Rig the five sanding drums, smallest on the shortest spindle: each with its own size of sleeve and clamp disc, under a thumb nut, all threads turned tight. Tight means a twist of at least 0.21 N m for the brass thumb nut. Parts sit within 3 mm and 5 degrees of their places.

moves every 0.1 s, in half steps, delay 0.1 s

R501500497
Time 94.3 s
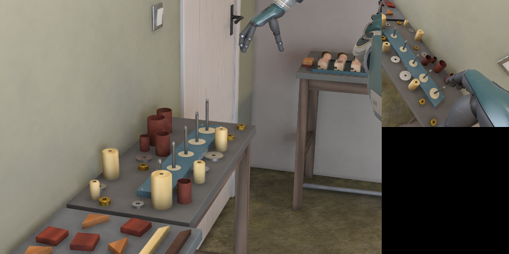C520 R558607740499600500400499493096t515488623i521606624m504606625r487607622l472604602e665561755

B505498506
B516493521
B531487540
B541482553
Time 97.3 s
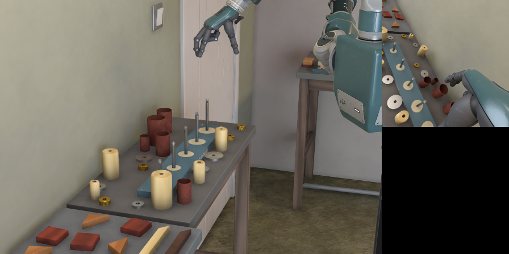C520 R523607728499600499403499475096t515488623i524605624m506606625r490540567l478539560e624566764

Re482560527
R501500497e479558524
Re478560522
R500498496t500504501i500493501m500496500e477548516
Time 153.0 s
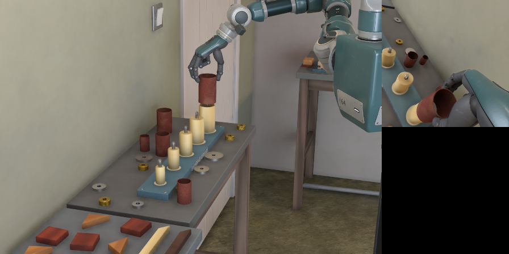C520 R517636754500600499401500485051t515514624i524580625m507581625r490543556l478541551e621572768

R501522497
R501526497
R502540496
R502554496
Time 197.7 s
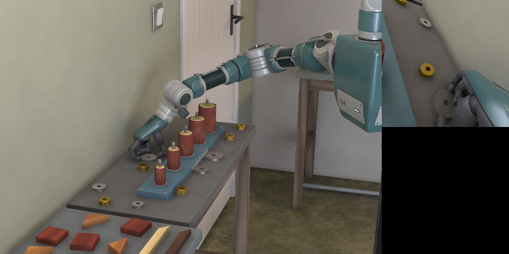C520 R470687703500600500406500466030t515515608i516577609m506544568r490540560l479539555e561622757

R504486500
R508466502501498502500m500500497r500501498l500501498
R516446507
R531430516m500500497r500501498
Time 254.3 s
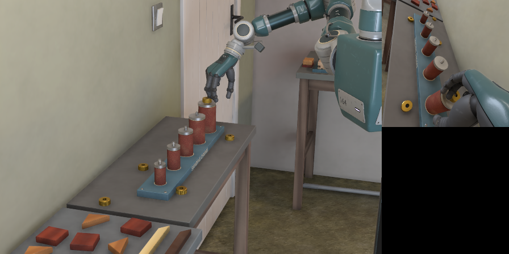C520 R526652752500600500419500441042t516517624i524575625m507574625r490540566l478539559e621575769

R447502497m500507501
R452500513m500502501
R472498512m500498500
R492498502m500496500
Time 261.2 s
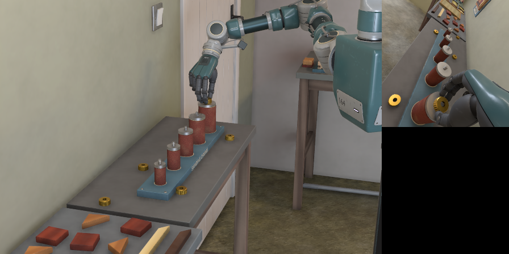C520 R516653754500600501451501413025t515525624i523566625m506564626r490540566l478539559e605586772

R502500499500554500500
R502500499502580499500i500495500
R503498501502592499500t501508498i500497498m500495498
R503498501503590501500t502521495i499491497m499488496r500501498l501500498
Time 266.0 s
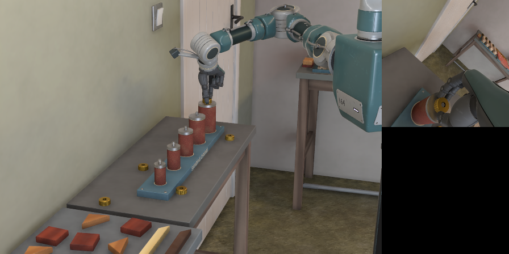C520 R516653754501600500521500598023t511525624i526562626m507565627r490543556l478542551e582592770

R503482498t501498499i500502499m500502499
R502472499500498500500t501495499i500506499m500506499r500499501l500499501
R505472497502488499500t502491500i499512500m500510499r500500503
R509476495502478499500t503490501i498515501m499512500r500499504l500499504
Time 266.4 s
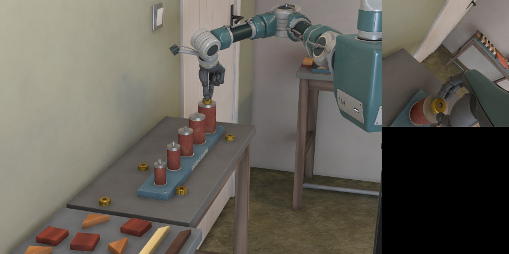C520 R516649754501600500520500598031t511522623i526567625m507569626r490543557l478541551e583590770

R512482493503468498500t503494501r500499503l500499504
R512488493503464498500i499505500r500498506l501499506
R512492493503460498500
R512494493502460499500r500499505l500500503
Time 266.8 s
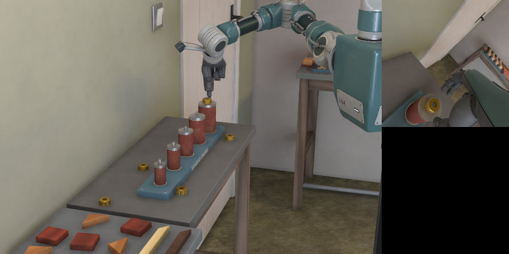C520 R518646753502600503497497600050t514514624i524579626m507579626r490541562l478540557e588579769

R513494494502462499500l500500502
R513496494502462499500
R512496493503462498500
R512498493503460498500
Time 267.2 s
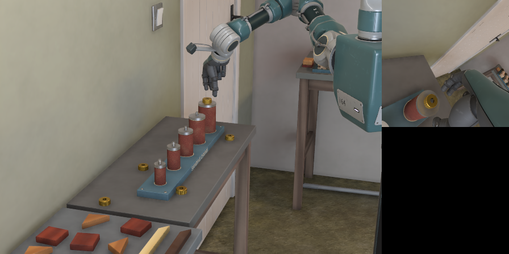C520 R520645753502600505469496595050t515514624i524580625m506579626r490540566l478539559e596569768

R512498493502460499500
R512498493502462499500
R512498493504462500500
R512500493503462498500
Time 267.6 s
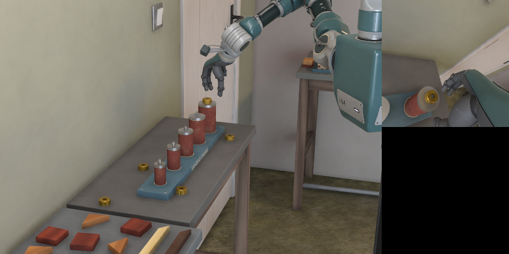C520 R522645751501600508444494582050t515514624i524580625m506579626r490540566l478539559e603563765

R512498493502460499500
R512498493502460499500
R512500493502462499500
R512502493503462498500
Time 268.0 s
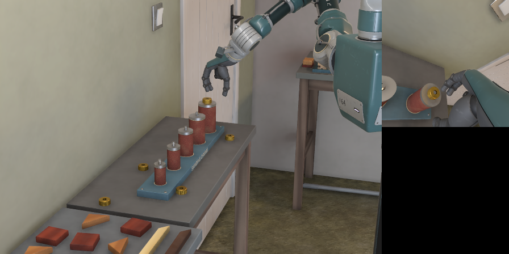C520 R525645750500599510421493560050t515514624i524580625m506579626r490540566l478539559e611558763

R510502494503462498500
R512502493502462499500e528476481
R511502491502460499500
R512502493504460500500
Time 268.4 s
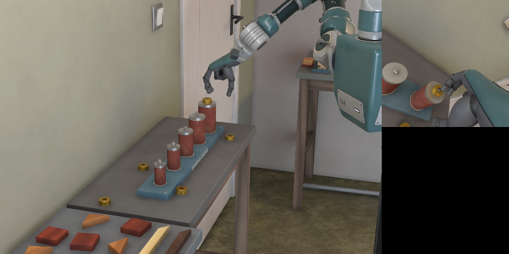C520 R527645750498599512408493540050t515514624i524580625m506579626r490540566l478539559e617553759

R510504494504462500500
R510504494502462499500
R510504494502462499500
R510504494503460498500
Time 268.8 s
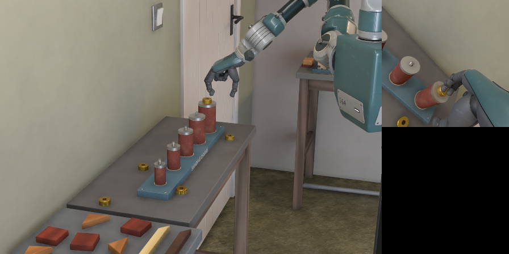C520 R529646749495599514401493512050t515514624i524580625m506579626r490540566l478539559e620549755

R509508492503460498500
R509508492503462498500
R509510492502462499500
R510510494502462499500
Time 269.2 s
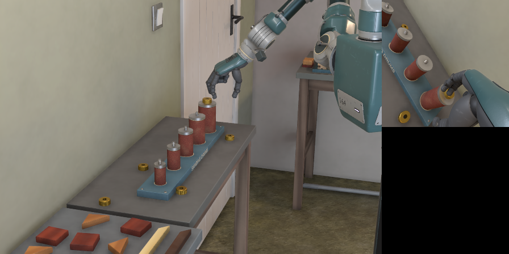C520 R531648747493599514401495484050t515514624i524580625m506579626r490540566l478539559e617543751

R510512494503460498500
R510512494503460498500
R510514494503462498500
R510518494503462498500
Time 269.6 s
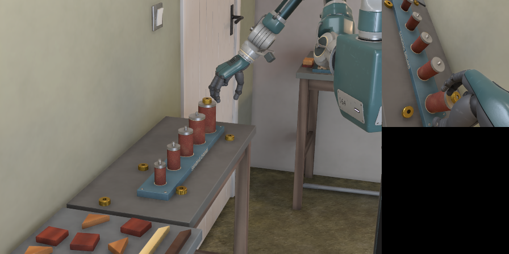C520 R533651747490598514411497454050t515514624i524580625m506579626r490540566l478539559e610539749

R512524493503460498500
R510530494503462498500
R510546494503464498500
R509564495502468499500
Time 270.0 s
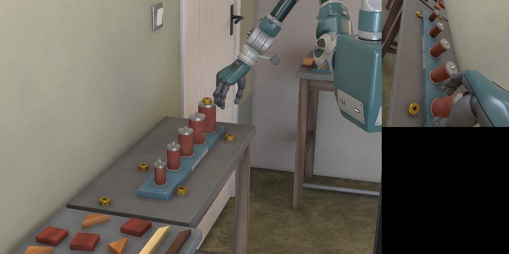C520 R535657745487598513427500432050t515514624i524580625m506579626r490540566l478539559e604542752

R505580497502478499500
R503584498
R502566499
R502542496
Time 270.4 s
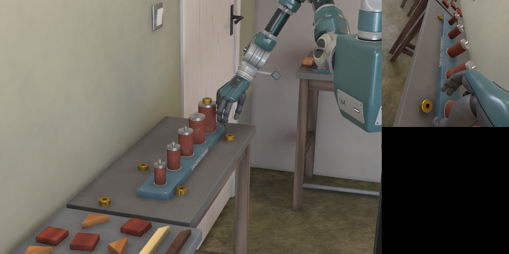C520 R536672745487598512434500425050t515514624i524580625m506579626r490540566l478539559e600555761

R501518497
hold
hold
hold
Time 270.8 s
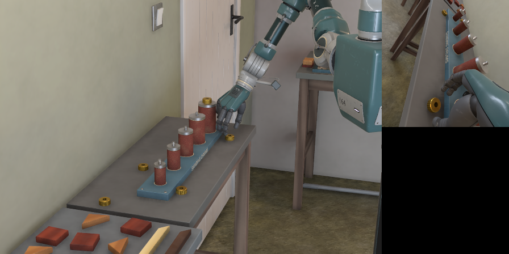C520 R536676745486598513434501425050t515514624i524580625m506579626r490540566l478539559e600558763

R501508497t500505500i500495500m500494500
R502518496498500501500
R501524497t500505500i500495500m500494500
R502522499t500504500i500495500m500494500
R502518499t500504500i500495500m500494500
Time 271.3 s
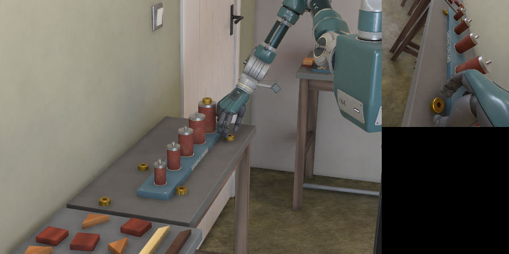C520 R536680745486598512434500425040t515519625i524574625m506573626r490540566l478539559e599562765

R502512499t500504500i500495500m500494500
Rt500505500i500494500m500494500
Rt500505500i500494500m500494500
R501498497t500505500i500494500m500494500
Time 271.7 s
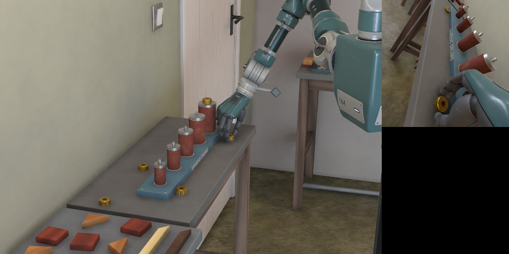C520 R536682745486598512434500425027t515524625i524567626m506565626r490540566l478539559e599564766

Rt500500499i500494500m500499499
Rt500503500i499499500m500498499
Rt501509498i499497499m500496498r500500499l501500499
Rt501515497i499496498m500493498r500500497l501500497
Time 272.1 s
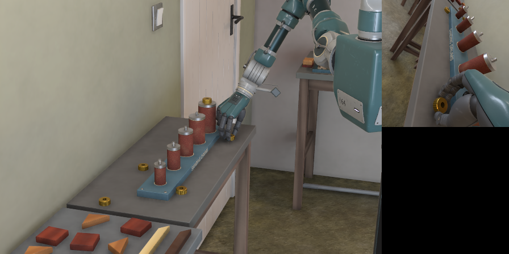C520 R536682745486598512434500425025t515524625i524564626m506564626r490540566l478539559e599564766

Rt501513497m500494498
Ri499494498m499494498r500500497
R501486497m499493498r500500497l500500498
R501470497l500500498
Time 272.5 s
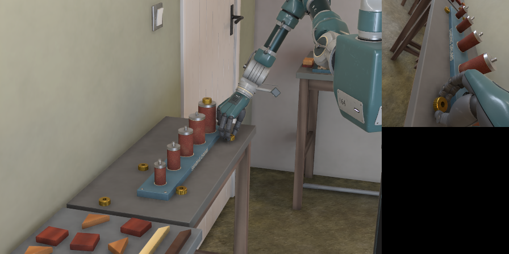C520 R536682745486598512434500425023t515526624i524564625m506563626r490540563l479539556e599563765

R501444497r500500497l500501498
R496422493500502500500
R482410485500510500500t500514496m500493497r500500497l500501498
R466408474500516500500t500515496i499493498l500501498
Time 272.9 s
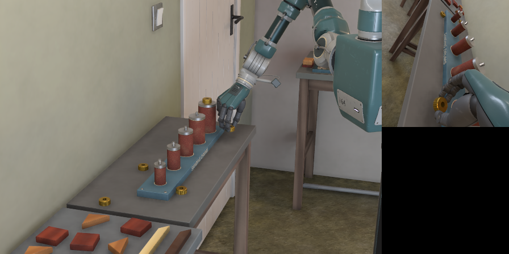C520 R535669745486598512433500426023t515526624i524564625m506563626r490540560l479540554e600550758

R449416465500522500500t500516496m500492497r500501498
R437428458500526500500l500501498
R427440453500532500500r499501499
R425450449498534501500r499501499
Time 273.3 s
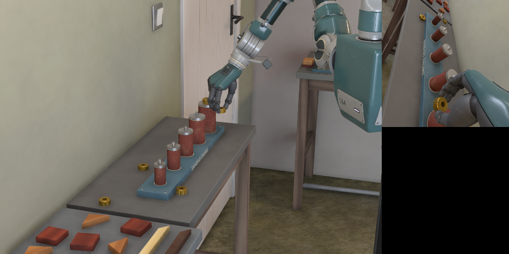C520 R522652736489598515420500440023t515526624i524564625m506563626r490541557l478542551e596539748

R427468453498532501500
R437484458501528502500
R457502472501518502500r500502499
R479512485499510503500
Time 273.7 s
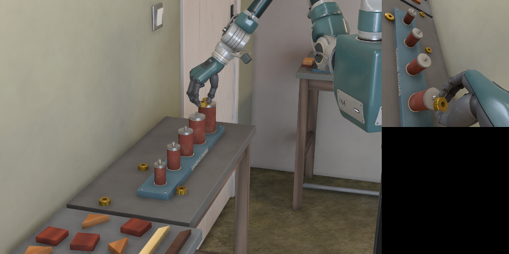C520 R509648728492598517410500456023t515526624i524564625m506563626r490542557l478542551e587538745

R494510494
hold
hold
hold
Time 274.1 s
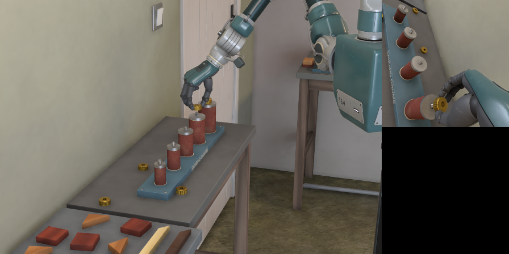C520 R508649728492598516409499459023t515526624i524564625m506563626r490543556l478542551e587541748

hold
hold
R503502498502500499500
R503504498504500500500
R502508496504500500500
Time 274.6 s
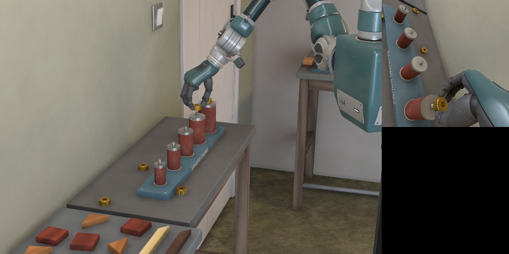C520 R508650727492598517409500459023t515526624i524564625m506563626r490543556l478542551e586541748

R501508497
R502508499
R502508499
R503508498
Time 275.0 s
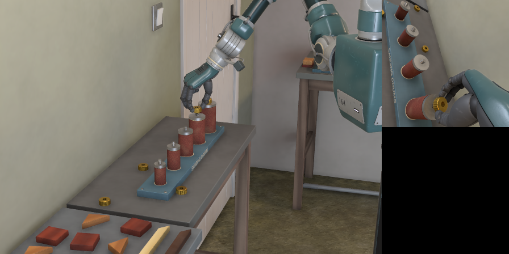C520 R507652727492598518409500459023t515526624i524564625m506563626r490543556l478542551e586543750

R503508498
R503506498
hold
hold
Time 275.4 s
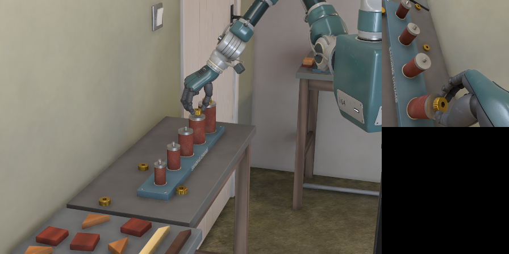C520 R508653727492598518409500459023t515526624i524564625m506563626r490543556l478542551e586545751

R511500503490500495500t500512498i499495499m500494498
R519500507479500492500t500504499i500498499m500498499
R524500509474500488500t500499500i500500499m500499500
R526500512474500488500t500496500i500499499m500499499
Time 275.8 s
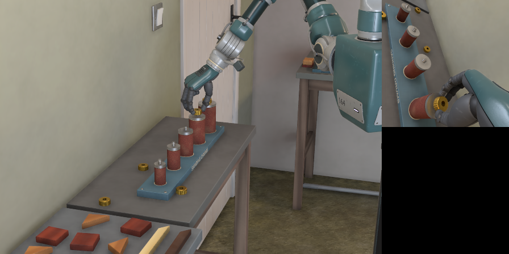C520 R509653728495599509409499458024t515528624i524567626m506567627r490543556l478542551e584541747

R516502523483500491500t500495501i499499500m500497499
R505504535t500495500i499497499m500495498
R509504541499502498500t500494500i498498499m500498498r500499501l500499501
R519504540t500492500i497498499m500506498r500500503
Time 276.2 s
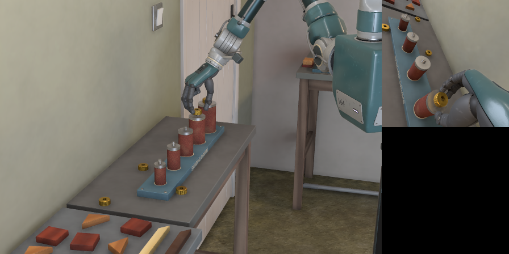C520 R510653732500600499409499458036t515523625i526579627m506568627r490543556l478542551e581539743

R536502525t500495500i497494498r500499504l501498505
R545502505i498490498r500497505l500499503
R545500482i500489498r500498506l500500504
R537498464t501500500i501493499l500499504
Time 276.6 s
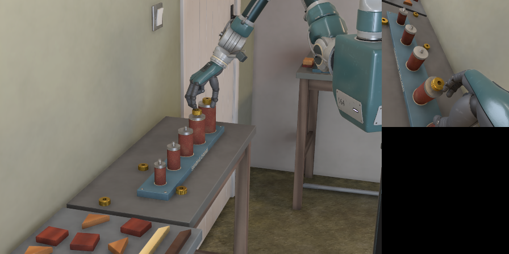C520 R516654737500600499408499460044t514517624i521576625m506576625r490541561l478540555e587538745

R524498458i501498500r500501503l501499504
R512500458i501502501r500500502
R502502452i501503501
R487504452i501503501m502506502l500500501
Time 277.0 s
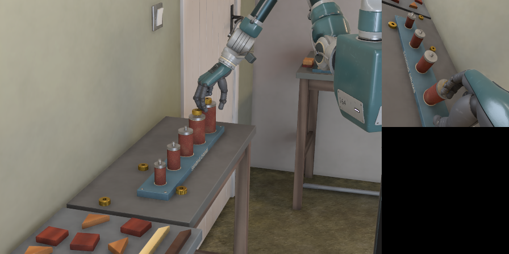C520 R520653730500600499409499459039t515517624i523573625m505570623r490541565l479539559e590539747

R466504467m502508503r500500501
R454504486m501509503
R464502514m500506501
R481500535m500502500
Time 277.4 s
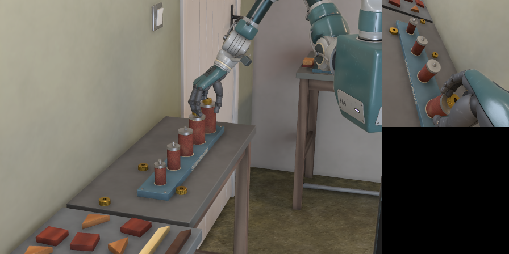C520 R513654724500600499409500459044t515517624i524575625m507578626r490540566l478539560e583540745

R490498546m499498499
R489498544m499495499
R499500540m499494499
R514500536m500498500
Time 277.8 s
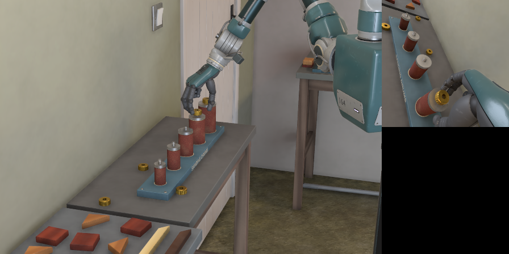C520 R510654733500600499409500458047t515517624i525582626m506576625r490540566l478539560e580539743

R534500522i498492499
R547498504i499489499
R547500481i500488499
R538498463i501491499
